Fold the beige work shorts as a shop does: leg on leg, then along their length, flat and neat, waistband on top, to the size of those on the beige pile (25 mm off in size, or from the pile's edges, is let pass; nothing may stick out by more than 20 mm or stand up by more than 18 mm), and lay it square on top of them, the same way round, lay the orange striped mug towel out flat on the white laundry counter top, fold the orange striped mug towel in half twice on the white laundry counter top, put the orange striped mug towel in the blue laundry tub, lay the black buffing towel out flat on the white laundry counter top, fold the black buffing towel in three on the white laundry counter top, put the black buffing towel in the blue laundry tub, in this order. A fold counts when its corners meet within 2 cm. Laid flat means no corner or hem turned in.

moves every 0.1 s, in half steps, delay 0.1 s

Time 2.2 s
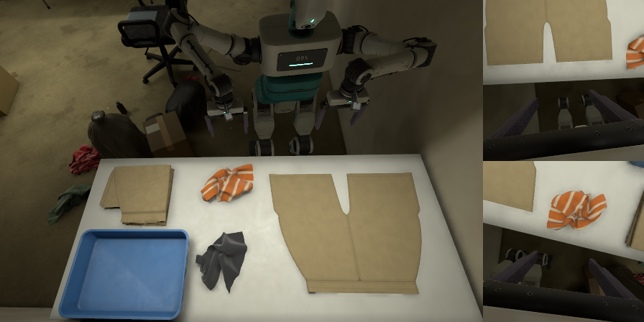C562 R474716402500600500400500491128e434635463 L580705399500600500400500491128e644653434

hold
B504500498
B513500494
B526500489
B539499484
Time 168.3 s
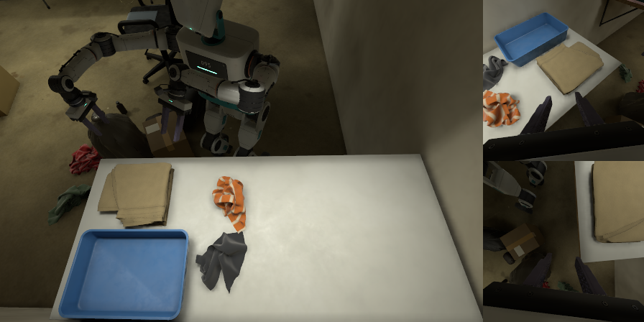C562 R326726420503600499477499403059e336671494 L411713397468582452416499554059e496651390

hold
hold
R502500499
hold
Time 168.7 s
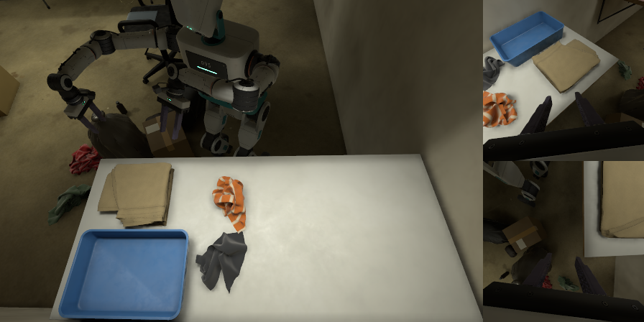C562 R322726423500600500479500402059e336671496 L409715400468582452417500556059e493651391

hold
B500500501
B500500506
B500500512
B500500518
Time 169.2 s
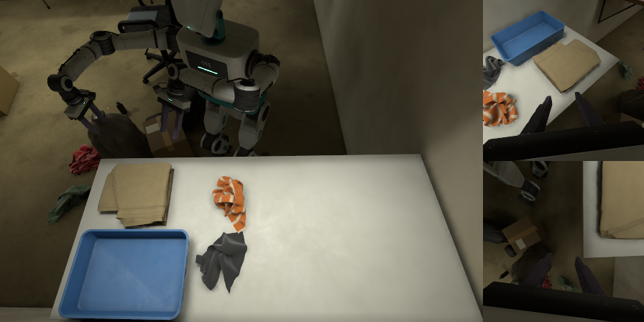C562 R323726422500600500480500402059e336671495 L410715400468582452417500555059e494651391

B500500524
L502500499 B500500530
R502500499 B500500535
B500500541
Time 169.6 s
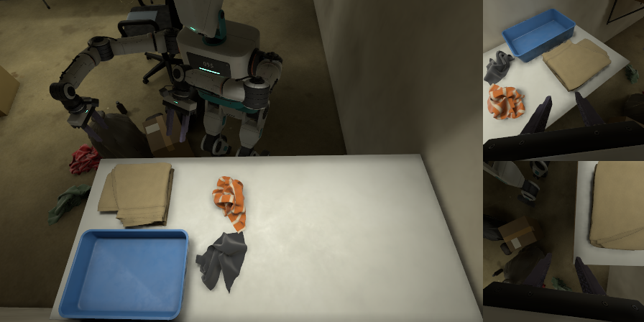C562 R330726410500600500489500401059e337671485 L419715395473582449412500548059e502651393

B500500546
B500500551
B500500556
R502500499 B500500561
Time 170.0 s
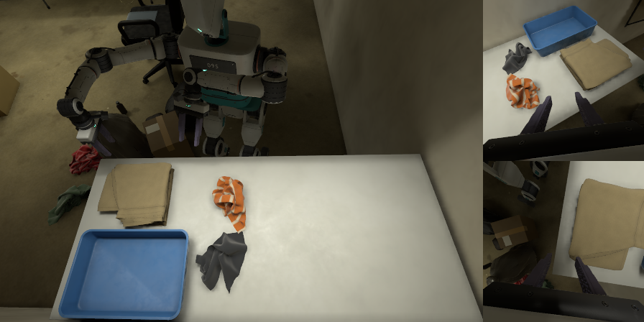C562 R345726390500600500503500400059e340671467 L435715388480582446406500534059e516651399

L502500499 B500500565
B500500568
B500500571
B500500574
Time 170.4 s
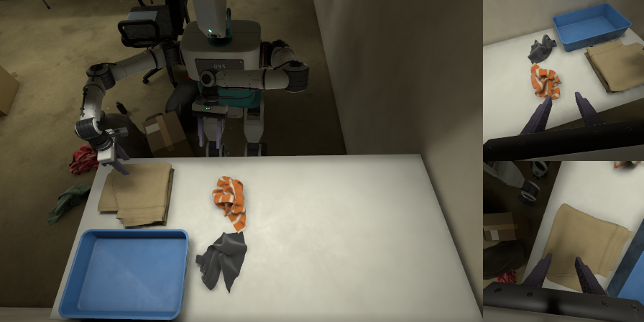C562 R369726367500600500524500403059e349671441 L458715384492582443401500514059e535651410

B500500577
B500500579
L500500500500498500500 B500500581
R502500499 B500500582
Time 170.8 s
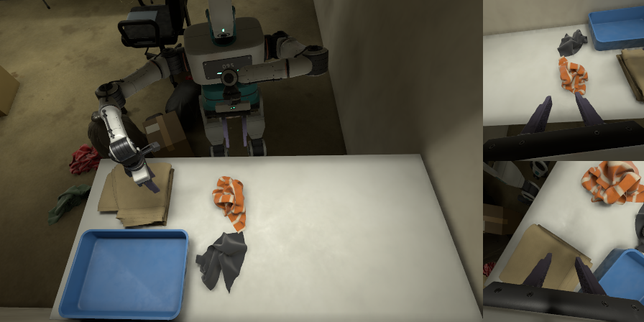C562 R404726347500600500546500411059e366671415 L486715384506582443400500490059e554651428

B500500583
L501500502 B500500583
B500500583
B500500583
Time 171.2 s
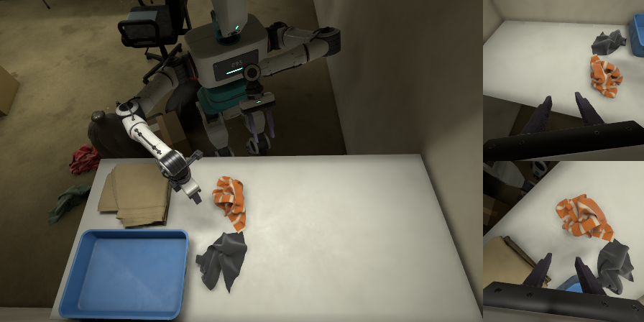C562 R445726335500600500567500426059e391671391 L514715393520582446407500464059e569651452

B500500582
B500500580
B500500578
B500500575
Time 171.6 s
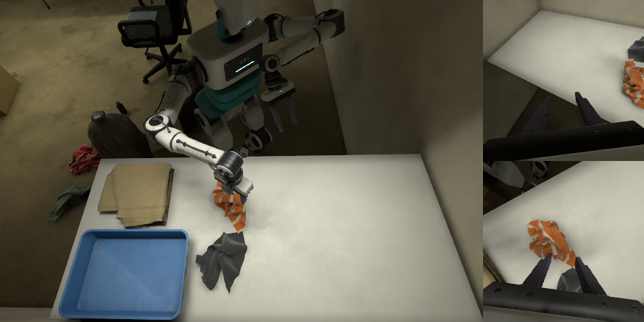C562 R487726334500600500584500445059e420671375 L539715407533582453418500442059e577651479

B500500573
B500500570
B500500566
R497498500 B500500562
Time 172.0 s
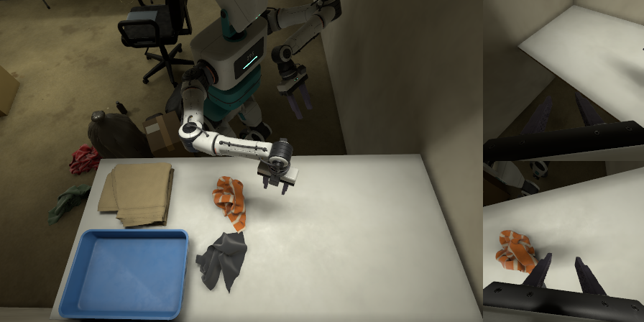C562 R518726341500600500593500463059e449671367 L556715423542582460431500427059e578651504

L499500498 B500500558
B500500553
B500500549
B500500544
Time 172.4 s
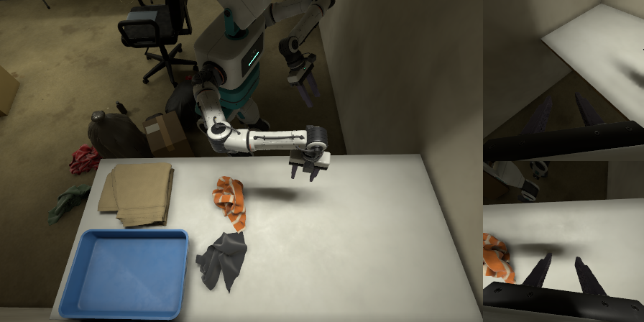C562 R548726354500600500598500482059e473671366 L569715442549582470447500415059e575651524

B500500538
R499502498 B500500532
L499500498 B500500526
R499500498 B500500521
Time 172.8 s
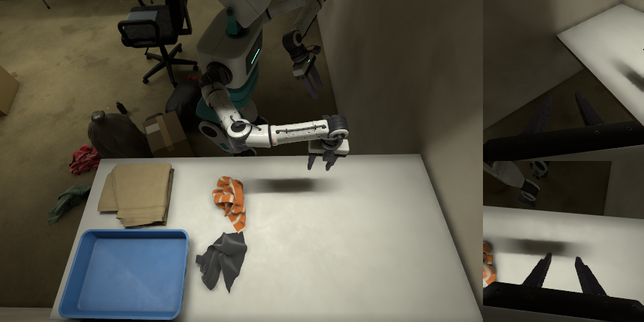C562 R564726364500600500600500493059e489671367 L574715453552582475457500410059e572651536

B500500515
R499500498 L499500498500502500500 B500500508
R499500498 B501500503
B508500500
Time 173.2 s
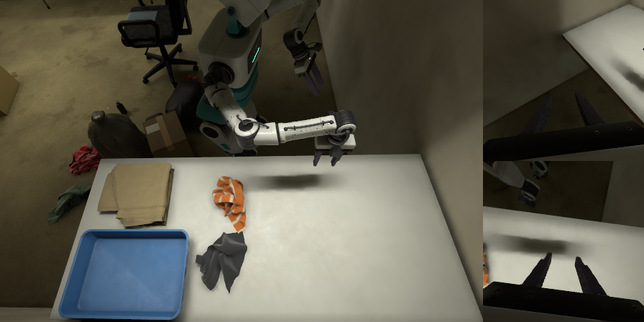C562 R569726367500600500600500497059e495671368 L576715457553582477460500408059e570651541

B520500500
L504502499 B533500500
B543500500
B551500500
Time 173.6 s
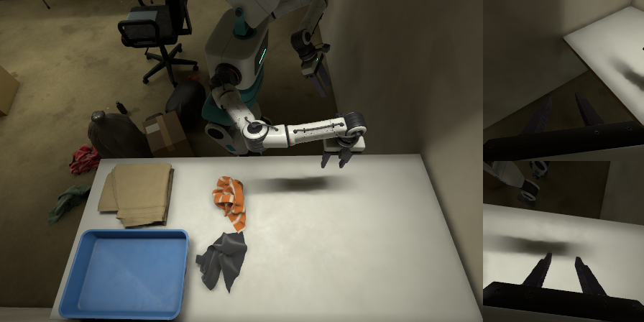C562 R576726365500600500600500497059e502671365 L583714455553582477460500408059e577651539

B557500500
B561500500
B563500501
B561500501
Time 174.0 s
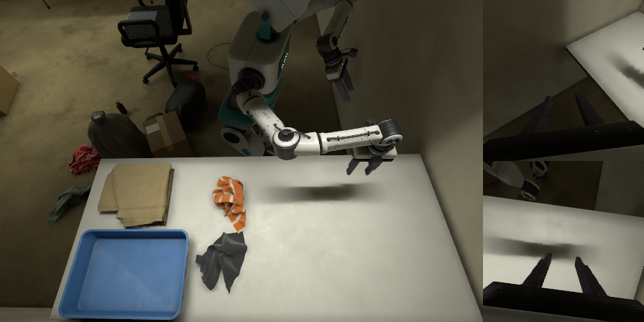C562 R603726356500600500600500497059e526671357 L610715445553582477460500408059e601651531

B557500500
B551500500
B542500500
B532500500
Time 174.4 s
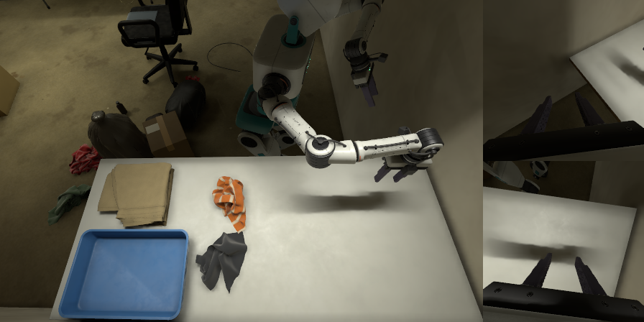C562 R627726348500600500600500497059e551671349 L634715438553582477460500408059e625651523

B521500500
hold
B501500496
B499500488
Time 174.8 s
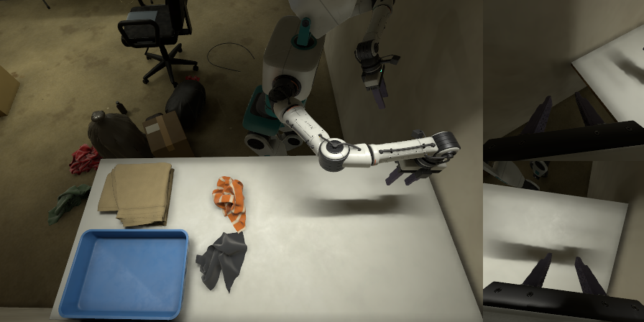C562 R635726345500600500600500497059e560671346 L642715435552582477460500408059e635651520

B500500478
R500502497 B500500468
B500500459
R497500500 L499500498 B500500452
